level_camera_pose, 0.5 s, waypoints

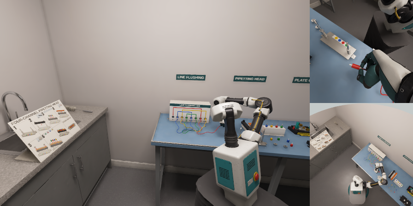R 597 637 1170, 32 89 32, 6 32 -95, 0, tips 18 36 106, 19 53 108, 7 44 66, -10 42 59, -21 41 54. Base. Camera 746, 0 34 94, 100 0 0
R649659542532589532506532405000t500500500i500500500m500500500r500500500l500500500 B500500500

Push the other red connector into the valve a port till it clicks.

R650656545532587537509537407000t500503499i500497498r500500499l501500500
